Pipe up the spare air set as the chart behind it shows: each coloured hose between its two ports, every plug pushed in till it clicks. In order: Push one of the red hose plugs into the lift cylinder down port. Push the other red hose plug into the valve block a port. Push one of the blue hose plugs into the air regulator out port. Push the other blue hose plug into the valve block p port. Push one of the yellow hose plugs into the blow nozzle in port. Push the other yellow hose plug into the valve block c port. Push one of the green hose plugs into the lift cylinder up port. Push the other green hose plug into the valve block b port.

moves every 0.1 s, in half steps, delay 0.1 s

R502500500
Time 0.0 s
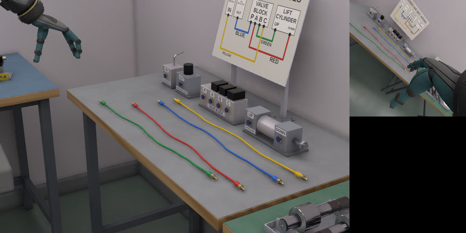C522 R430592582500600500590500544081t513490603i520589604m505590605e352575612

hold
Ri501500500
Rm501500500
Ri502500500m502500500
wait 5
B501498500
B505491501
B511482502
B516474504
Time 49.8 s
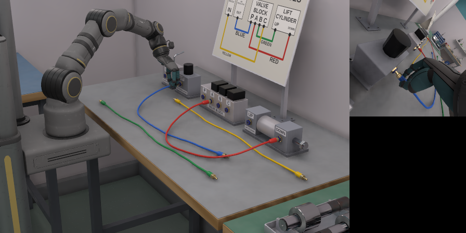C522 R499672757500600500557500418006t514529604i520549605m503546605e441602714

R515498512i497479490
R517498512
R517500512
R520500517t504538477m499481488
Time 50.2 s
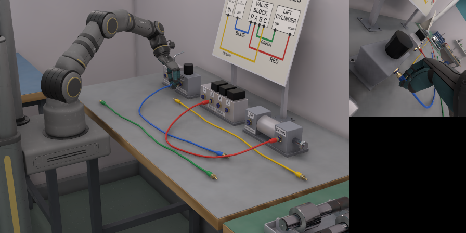C522 R499672758500600499557500418006t515529604i519549605m505546605e441604715

R522500517
R524500515
R527500513
R527500511502498498500
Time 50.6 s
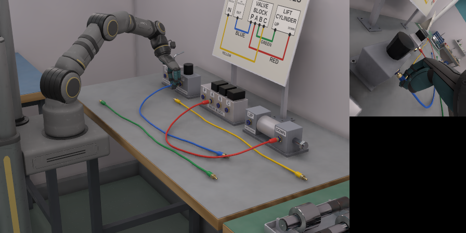C522 R500672759499600499556499417006t514529604i519550605m504546605e442606716

R521500507
R516500504
R510500501
R502500498
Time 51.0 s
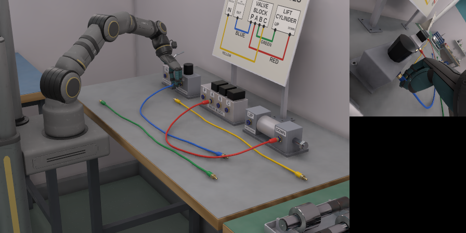C522 R501672759499600499557499418006t513529604i519549605m504546605e443606716

R499500496
hold
R500500498
hold
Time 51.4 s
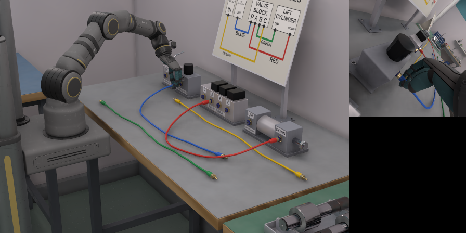C522 R501672758500600499557500418006t515529604i519549605m505546605e442604716

hold
hold
hold
hold
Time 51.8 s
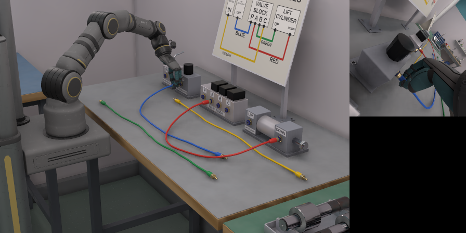C522 R501672758500600500557500418006t515529604i519549605m505546605e442604715

hold
hold
hold
hold
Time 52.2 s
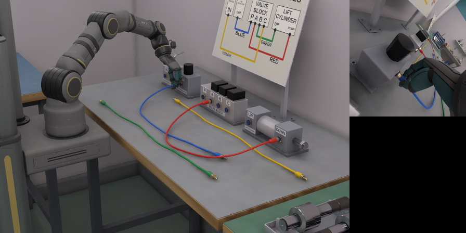C522 R501672758500600500557500418006t515529604i519549605m505546605e442604715

hold
hold
hold
hold
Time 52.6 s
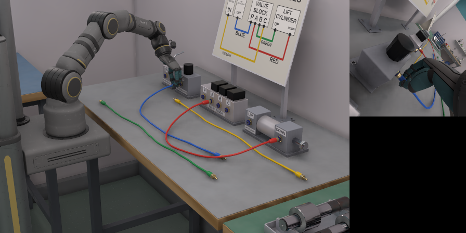C522 R501672758500600500557500418006t515529604i519549605m505546605e441604715

hold
hold
hold
hold
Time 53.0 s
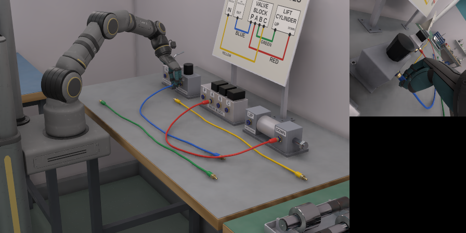C522 R501672758500600500557500418006t515529604i519549605m505546605e442604715

hold
hold
hold
hold
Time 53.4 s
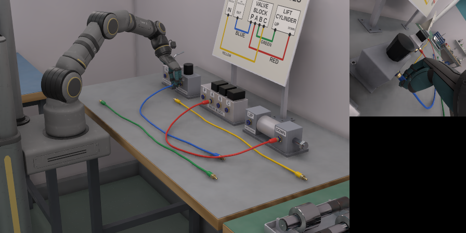C522 R501672758500600500557500418006t515529604i519549605m505546605e442604715

hold
hold
hold
hold
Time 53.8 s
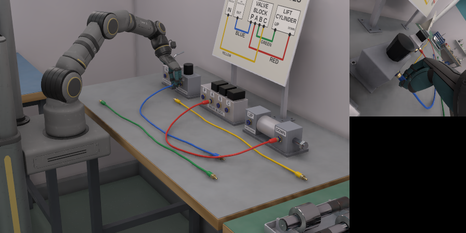C522 R501672758500600500557500418006t515529604i519549605m505546605e442604715

hold
hold
hold
hold
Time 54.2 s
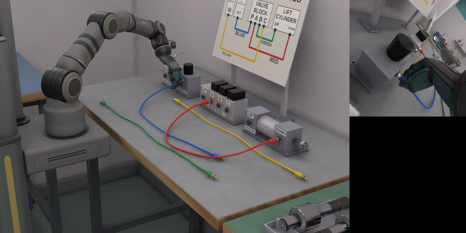C522 R501672758500600500557500418006t515529604i519549605m505546605e442604715

hold
hold
hold
hold
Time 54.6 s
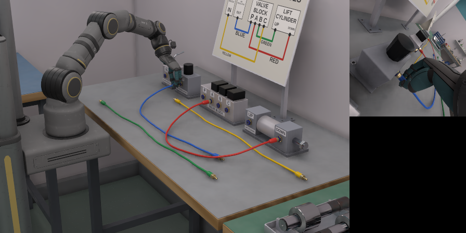C522 R501672758500600500557500418006t515529604i519549605m505546605e442604715

hold
hold
hold
hold
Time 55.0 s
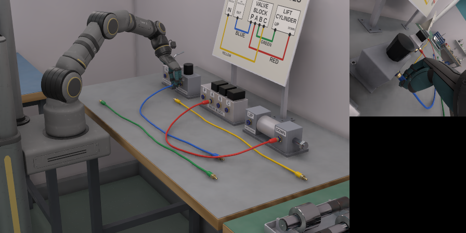C522 R501672758500600500557500418006t515529604i519549605m505546605e442604715

hold
Rm499481488
Rt501527487i498487494m500489493
Rt499506497i500500499m500503498
Rt498491500i501509500m500512500
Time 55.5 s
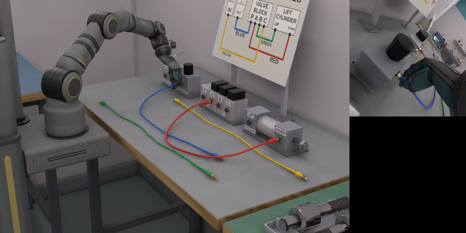C522 R500672758500600500557500418006t515529604i519549605m505546605e442604715

Rt497490500i501510500m500513500
Rt497489501i500509500m500512501
Rt498494500i500504500m500505500
R500498498t500498500m499500500
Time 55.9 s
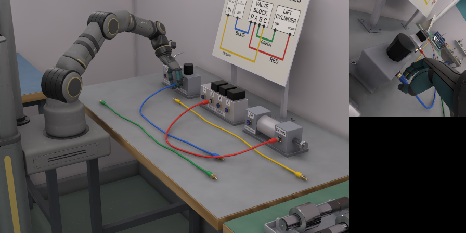C522 R501672758500600500557500418028t513520605i520560605m506560605e442604715

R498494498t500501500i500499500
R495474495m500499500
R485454490500494500500
R463442475500478500500
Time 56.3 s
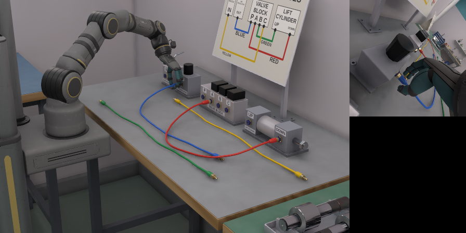C522 R500671758500600500557500418028t513519604i520559605m505559605e441604715

R449444455500460502500
R461456423500444502500
R489470392500436502500
R531484367500436502500
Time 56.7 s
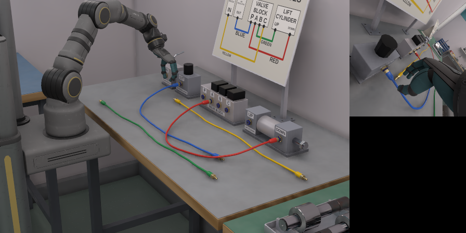C522 R494663753500600500570500429027t513520605i520559605m505559605e435591706

R561494354500438502500
R580498349500442500500
R588500346500444500500
R590500346500446500500
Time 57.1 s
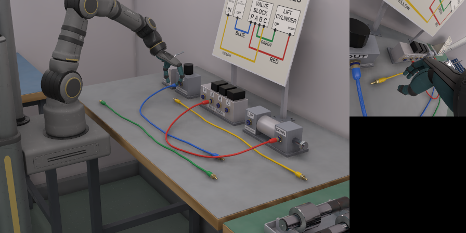C522 R503661729500600500592500460027t513520605i520559605m505559605e428579685

R588500344500446500500
R583500341500444500500
R575498340500444500500
R562498343500446498500
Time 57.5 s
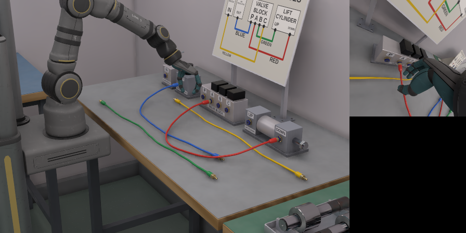C522 R515661708498600500599502484027t513520605i520559605m505559605e427577678

R552496347501450496500e519502448
R543496348499452496500e523504442
R538496346499452496500
R534496339500450498500
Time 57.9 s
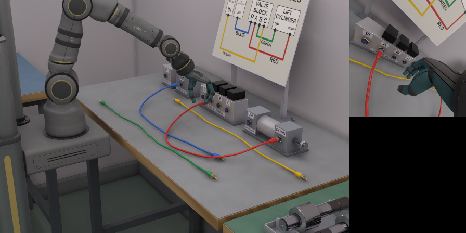C522 R524661682498600500599502515027t513520605i520559605m505559605e431578669

R533496333500446498500
R534498329502444498500
R534502325502442496500
R535510331502444498500
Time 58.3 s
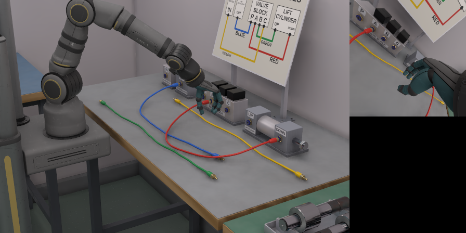C522 R529661656498600499591502542027t513520605i520559605m505559605e439582656

R536522343500448498500
R535530367500456498500
R529532399498466498500
R521526430498478500500
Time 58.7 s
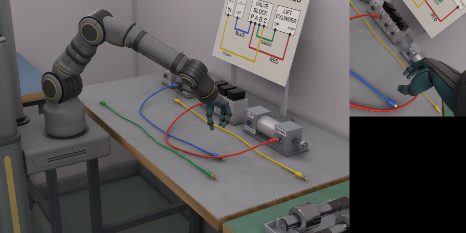C522 R534663635499600500578501563027t513520605i520559605m505559605e448591645

R513516461498488500500
R506508483
hold
hold
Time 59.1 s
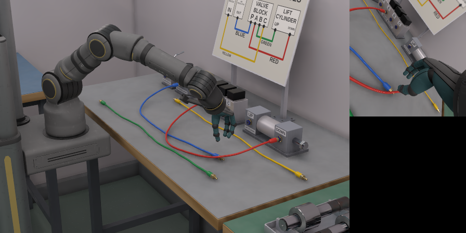C522 R537666626499600500571501570027t513520605i520559605m505559605e453599639

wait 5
R502498502
hold
hold
R500500502
R500500502
hold
hold
R486508512500502500500
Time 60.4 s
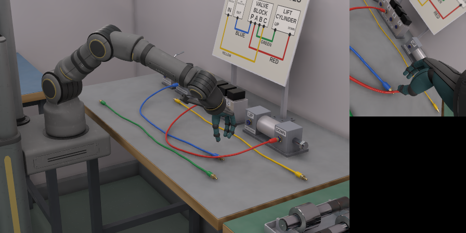C522 R537666626500600499571501570027t513520605i520559605m505559605e453599639

R471520523502504500500
R455530535502508500500
R449538540502508500500
R453544536500508500500
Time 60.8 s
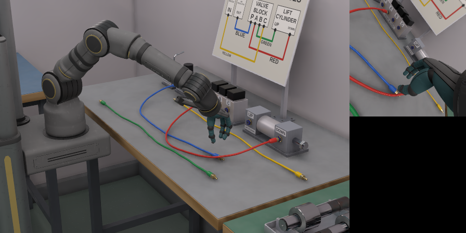C522 R532670630500600500573500568027t513520605i520559605m505559605e449594641

R464546528500506500500
R480546516
R491542507
R498538504
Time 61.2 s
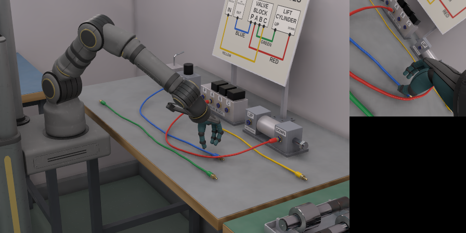C522 R528676633500600500575500566027t513520605i520559605m505559605e447592642

R500534502
R500524500
R500514500
hold
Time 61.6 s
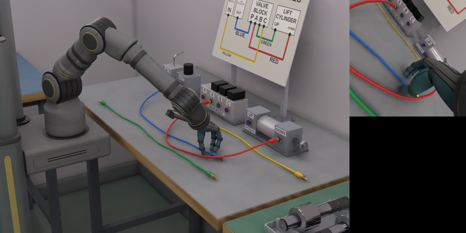C522 R527682634500600500575500566027t513520605i520559605m505559605e448594640

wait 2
Rt500505500i500495500m500495500
hold
Rt500505500i500495500
Rt500505500i500495500m500495500
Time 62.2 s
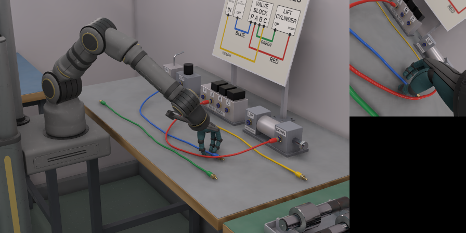C522 R527682633500600500575500566020t513523605i520555605m505555605e448594640

Rt500505500i500495500m500495500
Rt500505500i500495500m500495500
Rt500505500i500495500m500495500
Rt500506500i500495500m500495500
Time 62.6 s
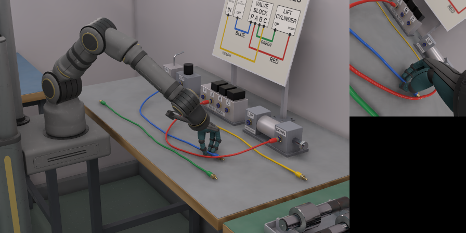C522 R527682633500600500575500566011t513527605i520550605m505551605e448594640

Rt500506500i500495500m500495500
Rt500506500i500494500m500495500
R495500507t500508499i500493499m500494499
R485496520i500492498m500494499
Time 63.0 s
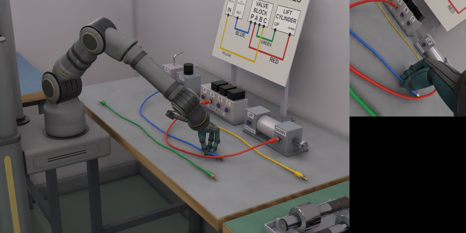C522 R527682633500600500575500566003t513530606i521545606m506546606e448594640

R476496529t500505498i499497499m500493499
R471496535t500509498i498496499m499496499
R474496529t500514496i497494498m499495497
Rm499496497
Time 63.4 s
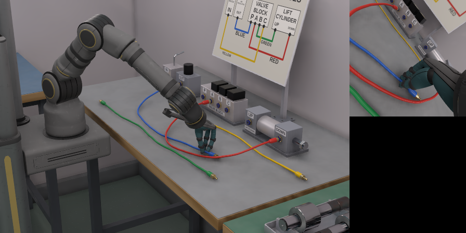C522 R524681638500600500575500566002t513529606i521543606m506544607e445591642

hold
R498500504
hold
hold
